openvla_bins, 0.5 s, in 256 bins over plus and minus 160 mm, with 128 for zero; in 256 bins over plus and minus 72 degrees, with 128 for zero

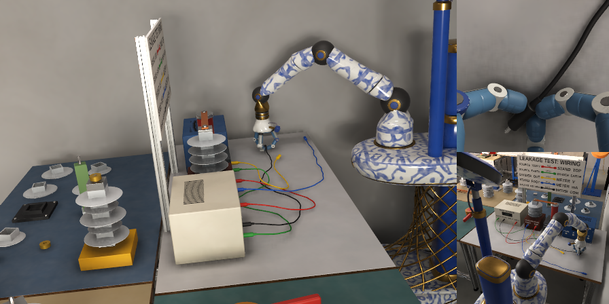R 163 -9 2284, 10 94 34, -98 15 -12, 8, tips 0 -15 132, 8 7 129, -7 8 129. Base. Camera 787, -9 -94 -34

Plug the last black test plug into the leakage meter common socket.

125 100 118 128 128 128 0 128 129 128 127 127 128 129 128 127 128 128 128
